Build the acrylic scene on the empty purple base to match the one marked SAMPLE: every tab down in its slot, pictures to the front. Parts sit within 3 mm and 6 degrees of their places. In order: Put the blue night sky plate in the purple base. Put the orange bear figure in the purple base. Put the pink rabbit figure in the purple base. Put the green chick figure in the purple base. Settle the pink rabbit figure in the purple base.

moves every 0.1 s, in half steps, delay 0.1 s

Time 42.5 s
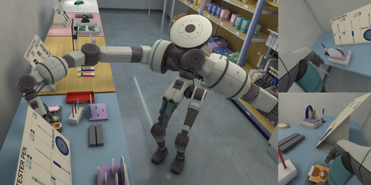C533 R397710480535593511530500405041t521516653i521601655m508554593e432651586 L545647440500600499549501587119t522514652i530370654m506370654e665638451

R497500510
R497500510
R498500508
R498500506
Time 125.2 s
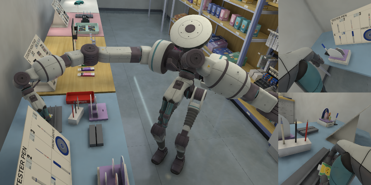C533 R385714498527596509553493415023t524529634i525587636m509556578e431654591 L545647440500600499549501587119t522514652i530370654m506370654e665638451

R508482504497512512500
R514490507497520518500
R518496509495524522500
R520498509493524524500
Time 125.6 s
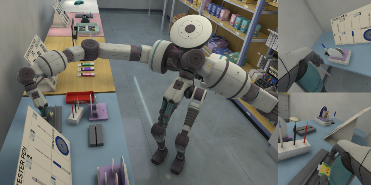C533 R387710499519598506546497411023t524529634i525587636m509556578e429649603 L545647440500600499549501587119t522514652i530370654m506370654e665638451

R518502507493524522500
R516506505493520518500
R512512503495514514500
R506514502
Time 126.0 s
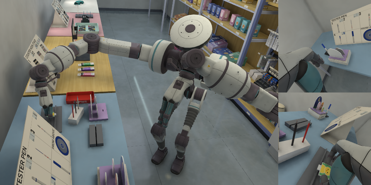C533 R390711500504600501531500405023t524529634i525587636m509556578e428645621 L545647440500600499549501587119t522514652i530370654m506370654e665638451

R502512500498502502500
hold
hold
R500500502
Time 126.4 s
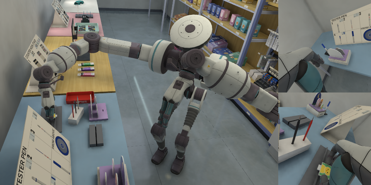C533 R391713500500600499528499404023t524529634i525587636m509556578e429645624 L545647440500600499549501587119t522514652i530370654m506370654e665638451

hold
hold
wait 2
R500502500
R500506500
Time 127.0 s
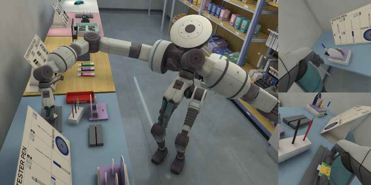C533 R391713500500600499528499404023t524529634i525587636m509556578e429645624 L545647440500600499549501587119t522514652i530370654m506370654e665638451

R500508500
R500508500
R500508500
R500510500
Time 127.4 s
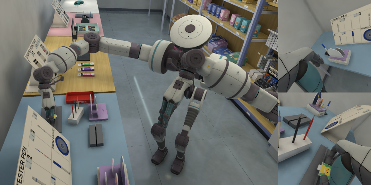C533 R391714500500600499528499404023t524529634i525587636m509556578e429646624 L545647440500600499549501587119t522514652i530370654m506370654e665638451

R500510500
R500510500
R500500500
hold
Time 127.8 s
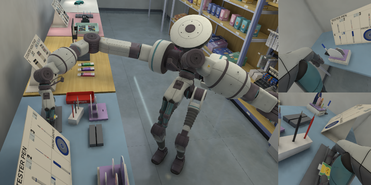C533 R391716500500600499528499404023t524528634i525587635m509556578e428646624 L545647440500600499549501587119t522514652i530370654m506370654e665638451

hold
hold
hold
hold
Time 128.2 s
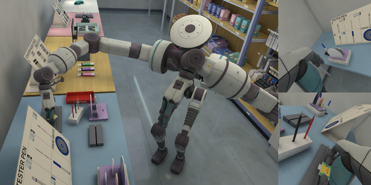C533 R391716500500600499528499404023t524528634i525586636m509556578e428646624 L545647440500600499549501587119t522514652i530370654m506370654e665638451

Rt500503499
Rt500501500i500498500
Rt500499500i500501500
hold
Rt500499500i500502500
Rt500498500i500502500m500500501
Rt500495501i499505500m500499506
Rt500497500m500500507
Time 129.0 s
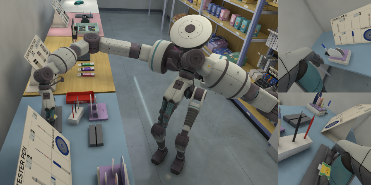C533 R391716500500600499528499404026t524526634i525589636m509556579e428646624 L545647440500600499549501587119t522514652i530370654m506370654e665638451

Rm500500507
Rt500500499i500501499m500500507
Rm500499506
Rm500499505
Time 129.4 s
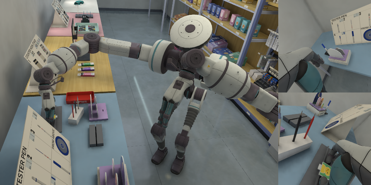C533 R391716500500600499528499404030t524524633i524592635m509555589e428646624 L545647440500600499549501587119t522514652i530370654m506370654e665638451

hold
R500496500
R498492500
R500484500
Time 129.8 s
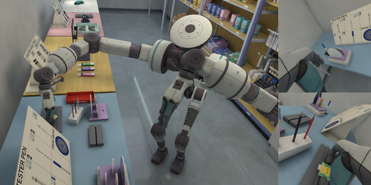C533 R391715500500600499528499404029t524524633i524593635m509555592e428646624 L545647440500600499549501587119t522514652i530370654m506370654e665638451

R500478500
R500476500502500498500
R498478500502500492500
R496482498505500484500
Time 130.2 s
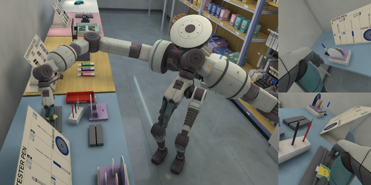C533 R391711500502600500528499404029t524524633i524593635m509555592e429645624 L545647440500600499549501587119t522514652i530370654m506370654e665638451

R492488496509500476500
R492490494510500469500
R492494496512500465500
R492494496512500465500
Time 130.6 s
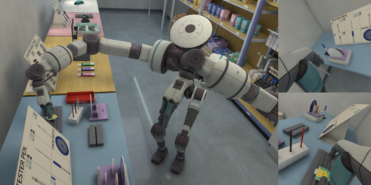C533 R390708500520598505528499404029t524524633i524593635m509555592e429645616 L545647440500600499549501587119t522514652i530370654m506370654e665638451

R492496496512500465500
R492496496512500465500
R494496496510500467500
R496496498509500476500
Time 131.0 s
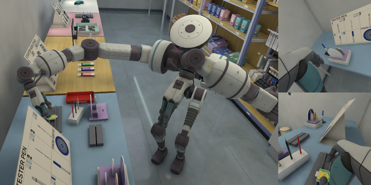C533 R390706500542590512528499404029t524524633i524593635m509555593e430649600 L545647440500600499549501587119t522514652i530370654m506370654e665638451

R498498500507500484500
R498500500504500492500
R500502500
hold
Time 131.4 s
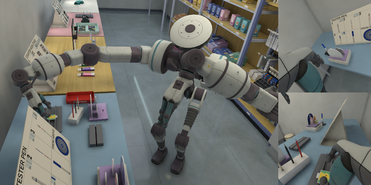C533 R389706499553583515528499404029t524524633i524593635m509555593e431653589 L545647440500600499549501587119t522514652i530370654m506370654e665638451

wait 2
Rt500498504i499503506
Rt500490514i497514516
Rt500476519i497527518
Rt499468513i499530509
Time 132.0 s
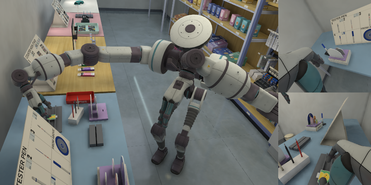C533 R389706499553583515528500404036t524520639i523599644m509555593e431653589 L545647440500600499549501587119t522514652i530370654m506370654e665638451

Rt499475504i501516502
Rt498488500i501508499
Rt498495499
hold
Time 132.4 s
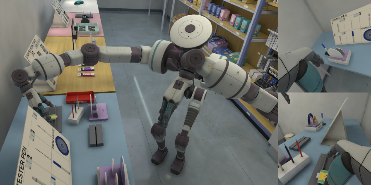C533 R389706499553583515528500404083t523488652i522628653m509555593e431653589 L545647440500600499549501587119t522514652i530370654m506370654e665638451

Rt500504501i500499500
Rt500509501i500496501
Rt500511501i500493502
Rt500511500i500491501
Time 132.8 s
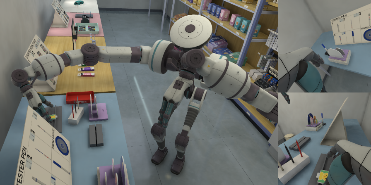C533 R389706500553583515528500404079t522491653i522627653m509555593e431653589 L545647440500600499549501587119t522514652i530370654m506370654e665638451

Rt500509500i500489501
Rt500509500i500490500
Rt500509500i500490500
Rt500510500i500490500
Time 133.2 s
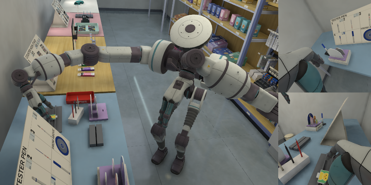C533 R389706499553583515528500404060t522505653i522614655m509555593e431653589 L545647440500600499549501587119t522514652i530370654m506370654e665638451

Rt500511500i499490500
Ri499490500
Rt500506500i500492500m500500499
Rt500497500i500500499m500500501
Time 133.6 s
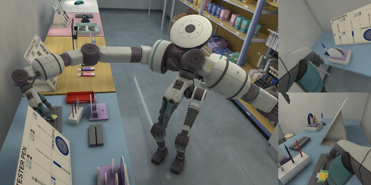C533 R389706499553583515528500404041t522517653i521601655m509555593e431653589 L545647440500600499549501587119t522514652i530370654m506370654e665638451

Rt500499500i500499500m500500501
Rt500507499i501491499m500500499
Rt501521497i503477497m500500496
Rt500501500i500501500m499500500
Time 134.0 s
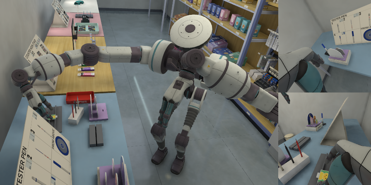C533 R389706499553583515528500404037t522518653i522596654m509555593e431653589 L545647440500600499549501587119t522514652i530370654m506370654e665638451

Rt500493501m500500502
hold
hold
hold
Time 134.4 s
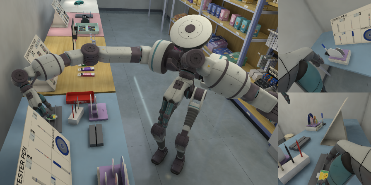C533 R389706499553583515528500404033t522521653i522595654m508554593e431653589 L545647440500600499549501587119t522514652i530370654m506370654e665638451

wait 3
R500502500
R500504500
R500508500
R498510502500498500500
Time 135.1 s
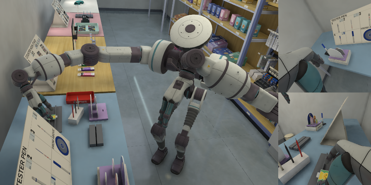C533 R389706500553583515528500404037t522519653i522597654m509555593e431653589 L545647440500600499549501587119t522514652i530370654m506370654e665638451

R498510502
R500510500
R500510500500498500500
R500512502
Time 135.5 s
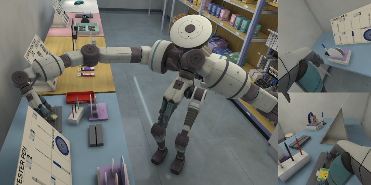C533 R389708500553583516529500404037t522519653i522597654m509555593e432654589 L545647440500600499549501587119t522514652i530370654m506370654e665638451

R500512502500498500500
R500512502
R500510500
R500510500
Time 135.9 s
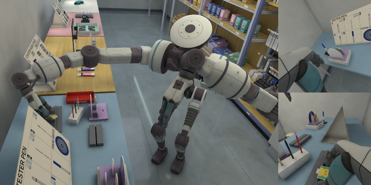C533 R389711500553583516530500405037t522519653i522597654m509555593e432656588 L545647440500600499549501587119t522514652i530370654m506370654e665638451

R500510500
R500510500
R500510498
R500512500
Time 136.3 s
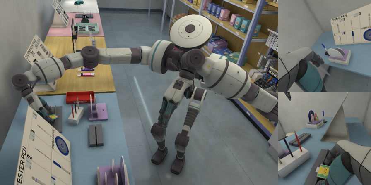C533 R389713500553583516530500405037t522519653i522597654m509555593e432657587 L545647440500600499549501587119t522514652i530370654m506370654e665638451

R500512500
R500500500t499500500
Rt498500500
hold
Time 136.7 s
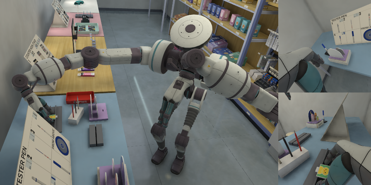C533 R389713500553583517530500405037t522518653i522597654m509555593e432657586 L545647440500600499549501587119t522514652i530370654m506370654e665638451

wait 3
R500502500
hold
hold
Rt500503500i500497500
Rt500507500i500494500
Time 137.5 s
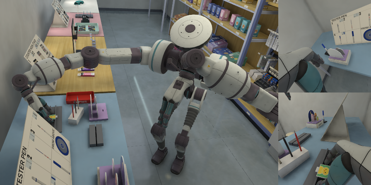C533 R389713500553583517530500405036t522519653i522597654m509555593e432657587 L545647440500600499549501587119t522514652i530370654m506370654e665638451

Rt500510500i501491500
Rt500507500
Rt500509498i501492499m500500498
Rt501523494i503479495m500499496
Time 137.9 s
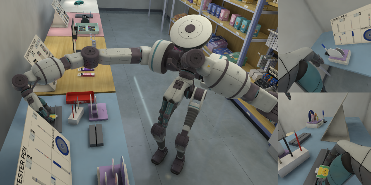C533 R389713500553583517530500405026t522525654i523588654m509555593e432657587 L545647440500600499549501587119t522514652i530370654m506370654e665638451

Rt502536489i505466489
Rt503536488i506464487m500500496
Rt503537488i507463487m500500496
Rm500500496
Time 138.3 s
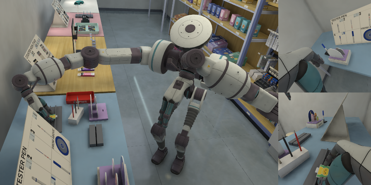C533 R389713500553583517530500405021t522529653i523587654m509554588e432657587 L545647440500600499549501587119t522514652i530370654m506370654e665638451

Rt503534489i503465488m500500496
Rt504533490i498467488m500500496
Ri498467488m500500496
R500498500t505530492i501471491m500500496
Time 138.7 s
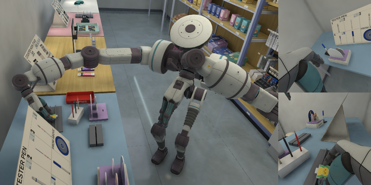C533 R389713500553583516530500405021t521529653i526586655m509554583e432657587 L545647440500600499549501587119t522514652i530370654m506370654e665638451

R500490500t505527493i502474492m500501497
R502474500500498502500t503521495i503480495m500501498
R504456502498500506500t502514497i502487497m500501498
R506446502497500514500t501512498i501489498m500501499
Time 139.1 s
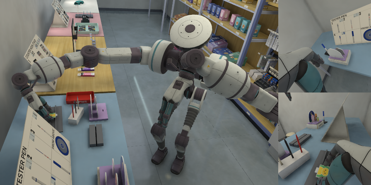C533 R389710500552584517531500405022t523528653i523586654m509555579e432656588 L545647440500600499549501587119t522514652i530370654m506370654e665638451

R506442504493500522500t501515497i502486497
R510442503491500528500t501518496i502483496e490456583
R512444505490502531500t501523494i503478494
R514446503489502529500t502527493i504474493
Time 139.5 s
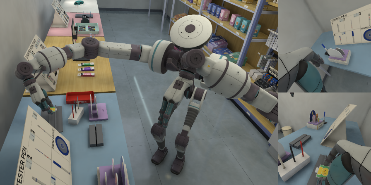C533 R391698501537592513530501405023t523528653i522587654m509556578e430646601 L545647440500600499549501587119t522514652i530370654m506370654e665638451

R516448503489502529500t503531491i505470490
R518448505490502531500t503534489i506467488
R520448505490500531500t503531491i505471490
R520448505489500529500t502530491i504472491
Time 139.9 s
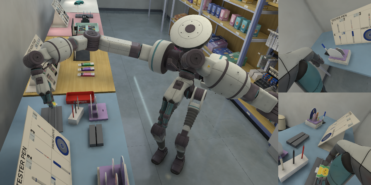C533 R393688501516599506529501404022t523529653i523586654m509556578e429639616 L545647440500600499549501587119t522514652i530370654m506370654e665638451

R520452505489502529500t501523494i502478494
R522452505492502530500t501517497i502485497
R524452507492500530500t501520495i503481495
R524454507491500528500t501523494i503477494
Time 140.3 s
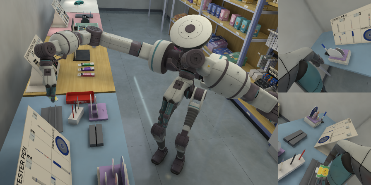C533 R396679502496600500527501404023t523528653i522586654m509556578e431635628 L545647440500600499549501587119t522514652i530370654m506370654e665638451

R524460507491500524500t501522495i503479495
R518468503493500520500t501523494i503478494
R512478501495500514500t502527493i504474492
R506490502t503530492i505471491
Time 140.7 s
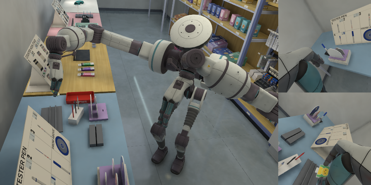C533 R400670503477597494527501404022t523528653i522587654m509556578e432633636 L545647440500600499549501587119t522514652i530370654m506370654e665638451

R502496502500500502500t502524494i504477493
Rt501517496i502483496m500501499
Rt501515497i502485497
Rt501516497i502484497m500500501
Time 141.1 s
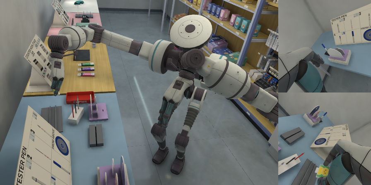C533 R401668503474596494527501404023t523528653i522587654m509557577e432633638 L545647440500600499549501587119t522514652i530370654m506370654e665638451

Ri502483496m500499501 B499502500
B495506500
B489512500
Rt501516497i502485497 B483519500
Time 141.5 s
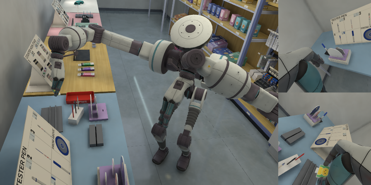C533 R402669503475597494527501404023t523528653i522586654m509556578e433633638 L546648440500600499549501587119t522514652i530370654m506370654e666638451

B479525500
B475530499
B472533499
Rt501514497i502485496 B470535499
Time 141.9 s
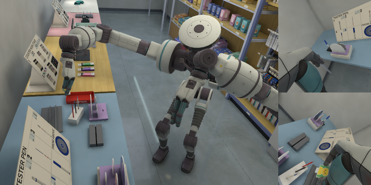C533 R417668506474596494527501404023t523528653i522587655m509556578e446633640 L561647443500600499550501587119t522514652i530370654m506370654e679638453

B470535500
Ri502486497 B470535500
Rt501515497i502485497 B472533500
Rt501517496i502484496 B475530499
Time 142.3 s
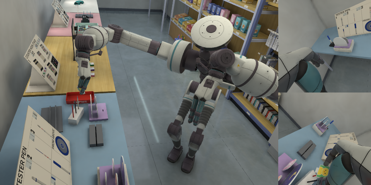C533 R436668510474596494527501404023t523528653i522587654m509556578e465633644 L580647447500600499550501587119t522514652i530370654m506370654e698638457

B479525499
B483519499
B488513500
B494507500
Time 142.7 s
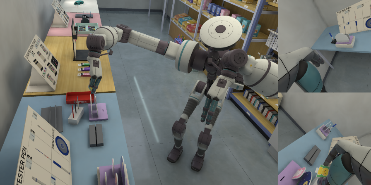C533 R448668513474596494527501404023t523528653i522586654m509556578e480633647 L592647450499600499550501587119t522514652i530370654m506370654e712638460

hold
hold
hold
R500500500
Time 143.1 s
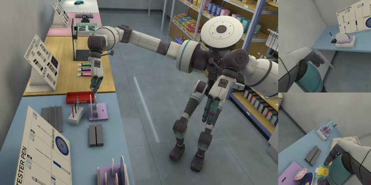C533 R450668513474596494527501404023t523528653i522586654m509556578e482633648 L594647450500600499550501587119t522514652i530370654m506370654e714638460

hold
hold
hold
hold
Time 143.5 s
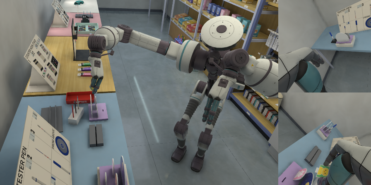C533 R450668513474596494527501404023t523528653i522586654m509556578e482633648 L594647450500600499550501587119t522514652i530370654m506370654e714638460

hold
hold
R504498504
R508498506500500502500
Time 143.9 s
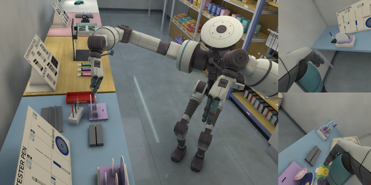C533 R450668513474596494527501404023t523528653i522586654m509556578e482633648 L594647450500600499550501587119t522514652i530370654m506370654e714638460

R515506513496500508500
R521516519495500514500
R525528523495500520500
R525538523493502524500t501521495i503479494
